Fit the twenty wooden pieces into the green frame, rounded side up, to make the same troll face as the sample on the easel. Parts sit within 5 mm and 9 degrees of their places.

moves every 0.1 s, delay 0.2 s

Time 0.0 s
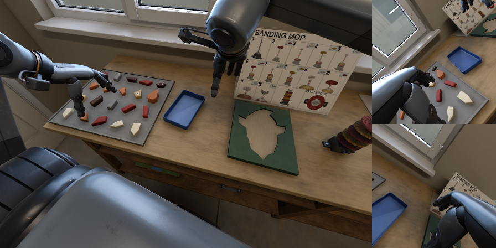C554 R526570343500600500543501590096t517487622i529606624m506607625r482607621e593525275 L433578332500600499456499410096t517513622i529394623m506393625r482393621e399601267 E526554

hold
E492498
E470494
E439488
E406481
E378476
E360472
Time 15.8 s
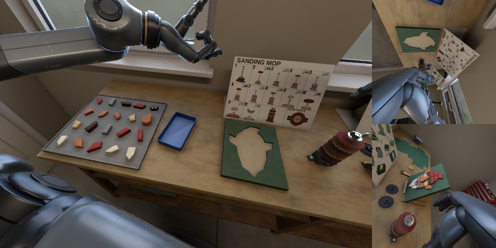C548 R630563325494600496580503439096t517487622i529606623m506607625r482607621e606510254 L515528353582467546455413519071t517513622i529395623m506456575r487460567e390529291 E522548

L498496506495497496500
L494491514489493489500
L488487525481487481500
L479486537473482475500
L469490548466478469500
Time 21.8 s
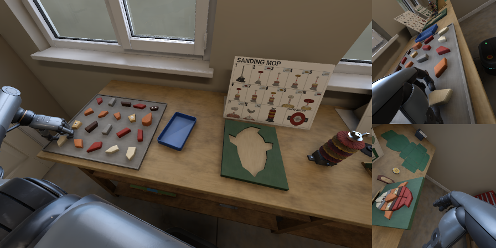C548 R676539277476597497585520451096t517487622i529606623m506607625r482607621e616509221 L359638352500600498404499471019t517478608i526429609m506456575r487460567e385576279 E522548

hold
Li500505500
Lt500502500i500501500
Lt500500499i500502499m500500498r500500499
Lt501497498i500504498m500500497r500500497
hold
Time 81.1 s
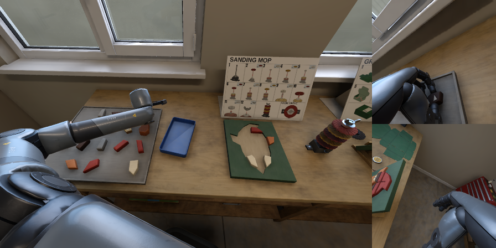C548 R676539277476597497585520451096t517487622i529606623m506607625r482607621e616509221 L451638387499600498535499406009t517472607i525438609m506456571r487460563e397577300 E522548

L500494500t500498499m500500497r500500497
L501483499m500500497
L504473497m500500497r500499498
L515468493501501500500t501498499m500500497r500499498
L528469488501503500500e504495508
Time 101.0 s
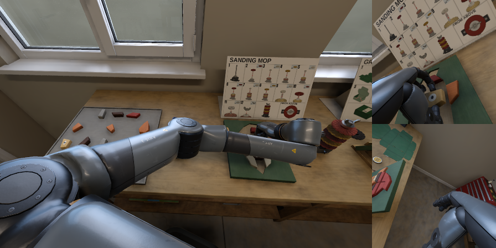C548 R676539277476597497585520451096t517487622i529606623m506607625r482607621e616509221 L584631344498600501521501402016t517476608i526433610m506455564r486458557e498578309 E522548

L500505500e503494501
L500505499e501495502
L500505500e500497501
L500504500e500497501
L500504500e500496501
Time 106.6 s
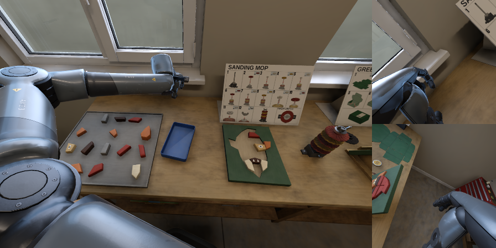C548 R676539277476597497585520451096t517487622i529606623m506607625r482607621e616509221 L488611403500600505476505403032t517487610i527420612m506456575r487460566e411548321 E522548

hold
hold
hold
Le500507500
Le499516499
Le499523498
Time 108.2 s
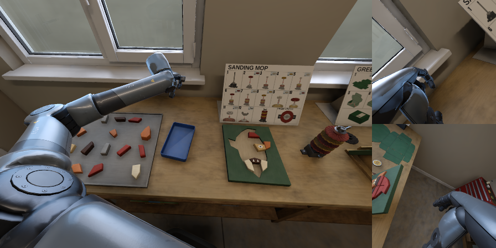C548 R676539277476597497585520451096t517487622i529606623m506607625r482607621e616509221 L487611403500600505474505403032t517487610i527420612m506456575r487460566e412573317 E522548

L490500501
L475502503499502501500
L460503505499505501500
L449503506499507500500
L442503506499507500500
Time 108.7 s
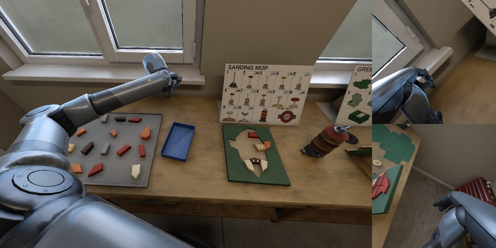C548 R676539277475597497585520451096t517487622i529606623m506607625r482607621e615509221 L479611404499600504472503404032t517487610i527420612m506456575r487460566e406570314 E522548

L439504504499507501500
L438504501499507501500e476477478
L439504499499507500500e480475481
L438504497499506500500
L439504493499506501500
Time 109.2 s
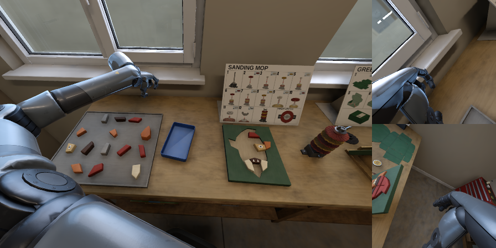C548 R676539277475597497585520451096t517487622i529606623m506607625r482607621e616509221 L447614406499600502459502409032t517487610i527420612m506456575r487460566e393559303 E522548

L439504490499506501500
L440505487499506500500
L440505484499506500500
L441506480498506500500
L443507477498506500500
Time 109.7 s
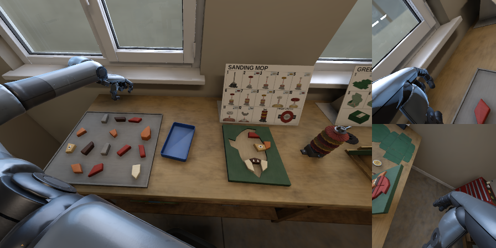C548 R676539277475597497585520451096t517487622i529606623m506607625r482607621e616509221 L414616401499600501449500414032t517487610i527420612m506456575r487460566e387550293 E522548

L446508473498505500500
L448510468498505501500e494492485
L452514464499504501500e493493484
L457519462499503500500e493499482
L464527461499502500500e492507480
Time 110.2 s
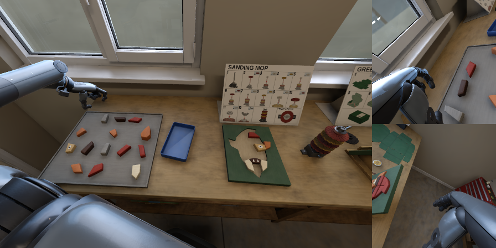C548 R676539277475597497585520451096t517487622i529606623m506607625r482607621e616509221 L384620386499600499441499419032t517487610i527420612m506456575r487460566e383546285 E522548

L471532463e491513481
L479534471499501500500e495516486
L487531481
L495521492
L499511497
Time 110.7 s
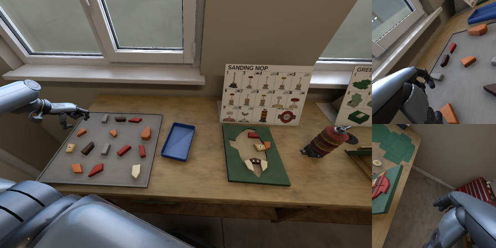C548 R676539277476597497585520451096t517487622i529606623m506607625r482607621e616509221 L368636368500600498439499421032t517487610i527420612m506456575r487460566e380553277 E522548

L500504500
hold
hold
hold
L499509500t500498498i500502498
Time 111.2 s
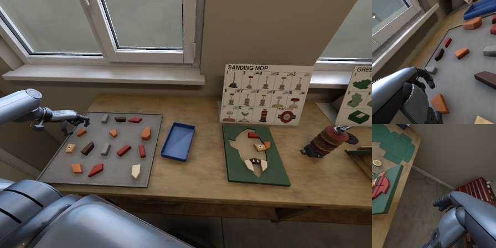C548 R676539277476597497585520451096t517487622i529606623m506607625r482607621e616509221 L367640367500600498439498421032t517487610i527420612m506456575r487460566e380555277 E522548

L499518500500499500500t500495498i499505498
L499518500i500504498
L500512500t500496499i500504499
L500506500t500496499i499505499
Lt500496500i499505500
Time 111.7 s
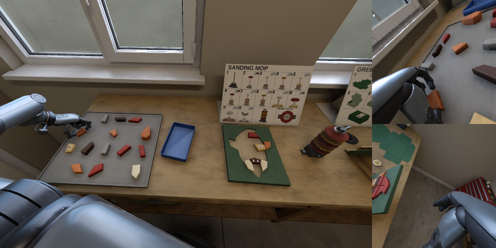C548 R676539277476597497585520451096t517487622i529606623m506607625r482607621e616509220 L367647367500600498439498421025t517482608i527425609m506456575r487460566e381560277 E522548

Lt500499500i500501500
Li500502499
Lt501497499i500504498m500500497r500500497
Lt501496499i500505498
Lt501494499i500506499m500500497r500500497
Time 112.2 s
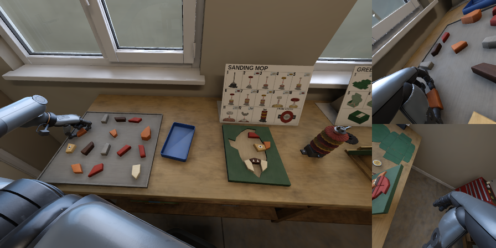C548 R676539277476597497585520451096t517487622i529606623m506607625r482607621e616509221 L366647367500600498439498421023t517481608i526428609m506456574r487460566e381561277 E522548

Lm500500497r500500497
Lm500500497r500500497
Lm500500497
Lm500500497r500500497
hold
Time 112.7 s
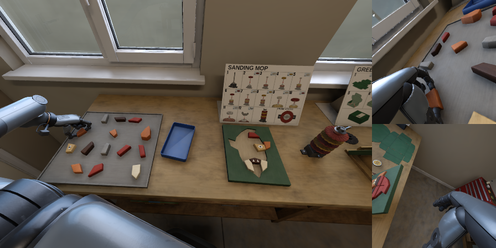C548 R676539277476597497585520451096t517487622i529606623m506607625r482607621e616509221 L366647367500600498439498421022t517480608i526428609m506456569r487459561e380561277 E522548

Lm500500497r500499497
hold
Lm500500497r500499498
hold
L500498500
L500494500m500499499r500499499
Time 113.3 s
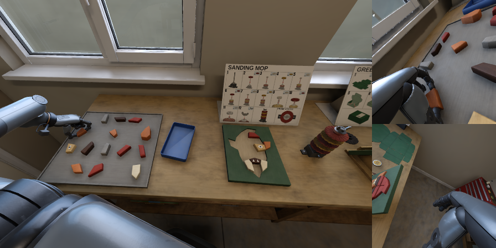C548 R676539277476597497585520451096t517487622i529606623m506607625r482607621e616509221 L366647367500600498439498421022t517480608i526428609m506456564r487458557e381561277 E522548

L501484500500501500500t501495499
L504474501500502500500e498478498
L513470504500506500500
L525471508500511500500
L538479512500516500500i500504499r500500501
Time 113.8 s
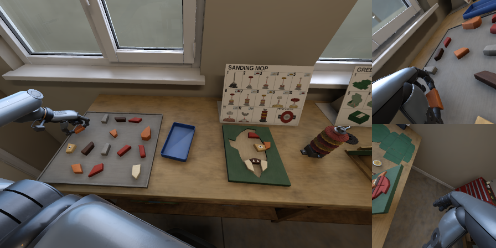C548 R676539277476597497585520451096t517487622i529606623m506607625r482607621e616509221 L369638368499600498436498423022t517480608i526428609m506455563r486457556e380554277 E522548

L548488515500520500500m500500501
L555495515500520500500e505504517
L559498512500519500500e506504516
L560499509500517500500e506507514
L561499507500516499500e506509514
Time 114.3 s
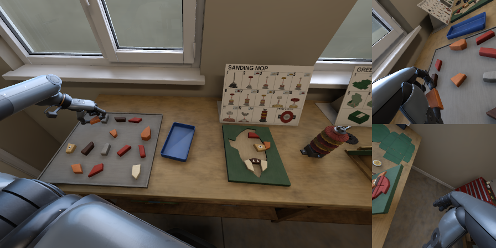C548 R676539277476597497585520451096t517487622i529606623m506607625r482607621e616509220 L395631375498600498414498449022t517480608i526428609m506455564r486457557e382552284 E522548

L562499505500514499500
L562500502501513500500
L562499500501512500500
L562500498500511499500
L562500496500510499500
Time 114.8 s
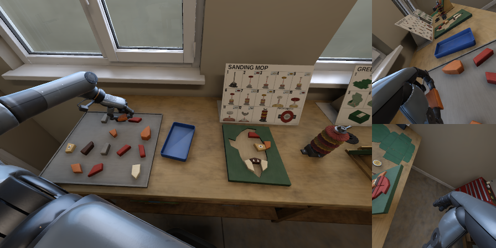C548 R676539277476597497585520451096t517487622i529606623m506607625r482607621e616509221 L429631377498600499403498474022t517480608i526428609m506455564r486457557e386558291 E522548

L562500494501509500500
L562499493501508500500
L562499491500507499500e515513518
L561499488500507499500
L560500487501507500500
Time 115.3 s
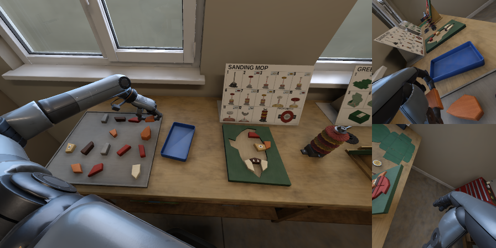C548 R676539277476597497585520451096t517487622i529606623m506607625r482607621e616509221 L463631373498600499400498490022t517480608i526428609m506455564r486457557e393567301 E522548

L560500485500506500500
L560499484500506499500
L560500483500505499500
L559500482500505500500
L559499480501505500500
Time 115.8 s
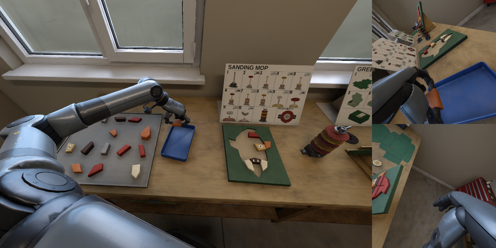C548 R676539277476597497585520451096t517487622i529606623m506607625r482607621e616509221 L496631365498600499400498502022t517480608i526428609m506455564r486457557e406576311 E522548

L559499479501504499500
L559500479500504499500
L558500479500504499500
L558500478500503500500
L558500478500503500500
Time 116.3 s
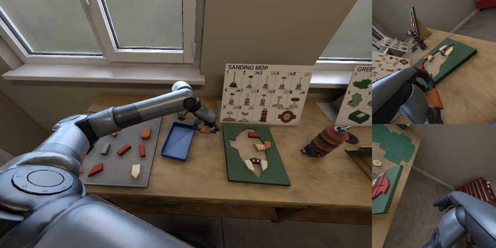C548 R676539277476597497585520451096t517487622i529606623m506607625r482607621e616509221 L528631354498600500401498511022t517480608i526428609m506455564r486457557e426584320 E522548

L559499479
L559499479501502499500
L559500480500502499500
L559502481500502499500
L557506483
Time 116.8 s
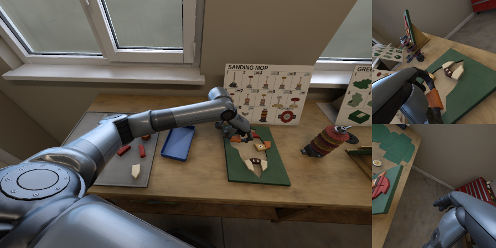C548 R676539277476597497585520451096t517487622i529606623m506607625r482607621e616509221 L560631342497600500401497516022t517480608i526428609m506455564r486457557e453587323 E522548

L552511485500501499500
L538516489
L523519494
L510516498501500499500
L503510500
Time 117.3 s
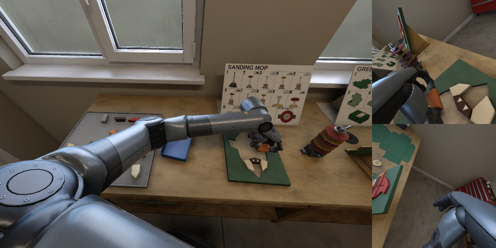C548 R676539277476597497585520451096t517487622i529606623m506607625r482607621e615509221 L584638335497600500402497518022t517480608i526428609m506455564r486457557e475587319 E522548

L500505501
hold
hold
hold
hold
L499501500
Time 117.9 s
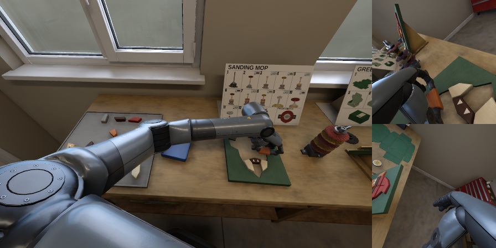C548 R676539277476597497585520451096t517487622i529606623m506607625r482607621e616509221 L585640335498600500402498518022t517480608i526428609m506455564r486457557e477587318 E522548

L500503500t500496499
L500505500
L500506500
L499505501
L499505501
L499505501
